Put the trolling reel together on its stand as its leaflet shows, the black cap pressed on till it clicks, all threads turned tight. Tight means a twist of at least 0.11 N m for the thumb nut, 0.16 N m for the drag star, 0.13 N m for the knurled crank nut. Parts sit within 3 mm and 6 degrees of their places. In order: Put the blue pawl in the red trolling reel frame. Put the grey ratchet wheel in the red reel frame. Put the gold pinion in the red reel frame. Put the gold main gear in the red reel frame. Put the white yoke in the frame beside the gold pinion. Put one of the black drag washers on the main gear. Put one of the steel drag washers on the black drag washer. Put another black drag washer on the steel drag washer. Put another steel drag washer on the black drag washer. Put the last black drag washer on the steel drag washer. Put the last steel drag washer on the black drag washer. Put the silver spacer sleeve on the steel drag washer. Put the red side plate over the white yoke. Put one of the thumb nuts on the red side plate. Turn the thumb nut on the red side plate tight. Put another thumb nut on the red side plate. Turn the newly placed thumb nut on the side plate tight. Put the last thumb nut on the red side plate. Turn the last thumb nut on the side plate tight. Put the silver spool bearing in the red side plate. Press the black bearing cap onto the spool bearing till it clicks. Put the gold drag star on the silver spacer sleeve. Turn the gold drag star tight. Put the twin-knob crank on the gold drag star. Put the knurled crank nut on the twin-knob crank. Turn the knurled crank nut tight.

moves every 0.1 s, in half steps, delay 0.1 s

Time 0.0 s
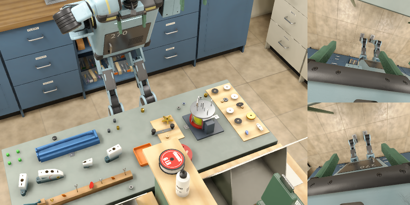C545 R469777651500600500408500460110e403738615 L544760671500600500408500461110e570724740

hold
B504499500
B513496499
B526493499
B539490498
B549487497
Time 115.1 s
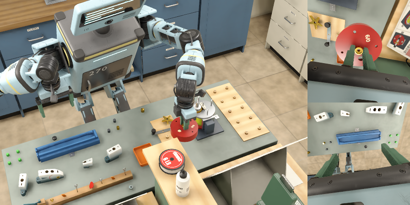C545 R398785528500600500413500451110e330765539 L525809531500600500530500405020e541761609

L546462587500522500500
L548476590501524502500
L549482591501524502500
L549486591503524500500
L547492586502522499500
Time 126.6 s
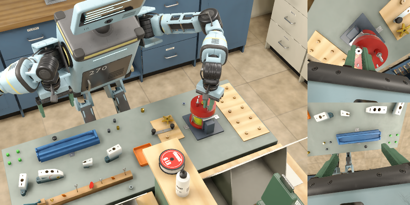C545 R398785528500600500413500451110e330765539 L552821560501600501418500558017e560760637

L500510500
L500508500
L500504500
hold
hold
L500502500500548500500e499498498
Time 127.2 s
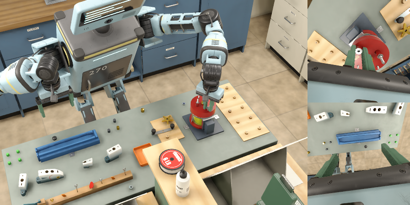C545 R398785528500600500413500451110e330765539 L552822560500600501418500558017e560760637

L500502500500596500500
L500502500499610498500
L500502500499612498500
L500502500500612500500
L502502499500612500500e503510500
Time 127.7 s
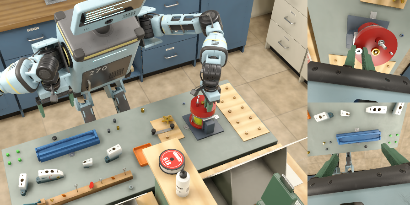C545 R398785528500600500413500451110e330765539 L552822560501600501493499600017e561763637

L502502499500614500500
L502502499500612500500
L502502499500612500500
L500502497500612500500e501506502
L500502497498612501500
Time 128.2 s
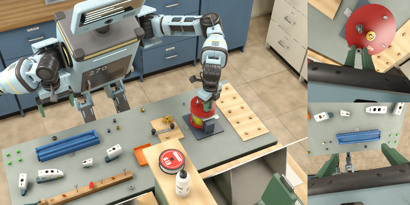C545 R398785528500600500413500451110e330765539 L552822560501600501585498553017e561766637

L500502497498612501500
L499502498500610500500
L499502498500612500500e502508499
L499502498498612501500
L499502498500612503500e501506502
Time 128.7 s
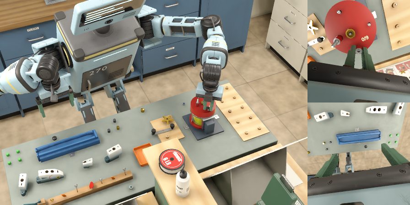C545 R398785528500600500413500451110e330765539 L552822560501600501587499451017e562768638

L499502498501612502500
L499504498500612500500
L499502498500612500500
L499502498501612502500e500502500
L499502498501612502500
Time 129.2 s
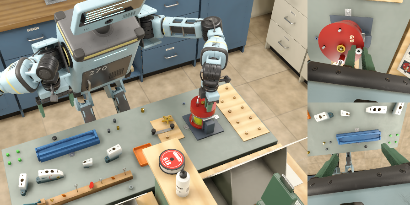C545 R398785528500600500413500451110e330765539 L552822560501600501498501400017e562770637

L499504498500612500500
L500504500500612500500
L500504500501612502500
L500504500501612502500e500500500
L500504500500604500500
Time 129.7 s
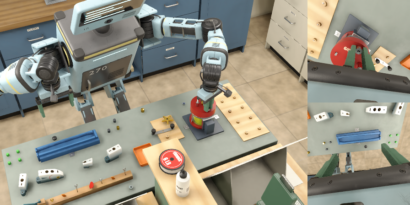C545 R398785528500600500413500451110e330765539 L552823560501600501411501454017e563772637

L500502500500564500500
hold
hold
L500502500500500500500
L500502500500492500510
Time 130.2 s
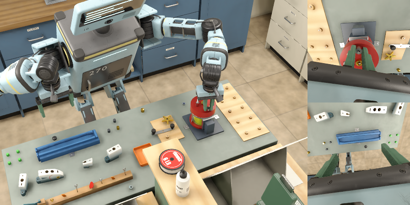C545 R398785528500600500413500451110e330765539 L552823560501600501400501491017e563772637

L500502500500452500506
L500502500500408500500
L500500500500390500500
L500500500500386500500e498488501
L500500500500386500500
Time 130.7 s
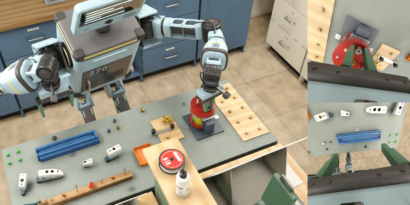C545 R398785528500600500413500451110e330765539 L552823560501600501429501430023e563771637

L500498500500386500500
L500500500500386500500
L500500500499386498500
Re500500500 L500500500499386498500e498490501
L500500500500386500500
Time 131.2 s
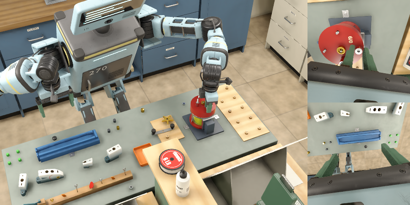C545 R398785528500600500413500451110e330765539 L552823560501600501530500405023e562769637

L499500498500388500500
L500500500500386500500e496488498
L500500500500386500500
L500500500500386500500
L500500500500386500500
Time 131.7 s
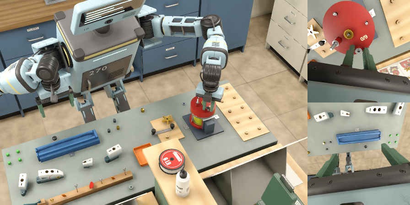C545 R398785528500600500413500451110e330765539 L552823560501600501598499482023e562767637

L500500500500386500500e497488500
L500500500500386500500
L500500500499388498500
L500500500502386499500
L500500500500386500500e495484497
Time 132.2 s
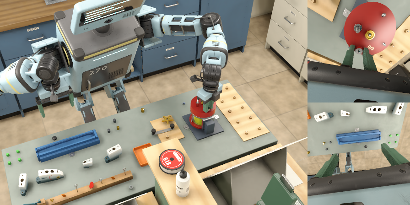C545 R398785528500600500413500451110e330765539 L552823560501600501561499579023e561765637

L500500500500386500500
L500498500500386500500
L500498500500386500500
L500500500500386500500
L500502500500386500500e495486497
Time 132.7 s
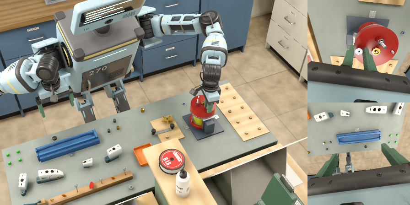C545 R398785528500600500413500451110e330765539 L552823560501600501458500591023e560762637

L500500500500402500477
L500498500500484500500
L500500500500572500500
L500500500500608500500
L500500500500614500500
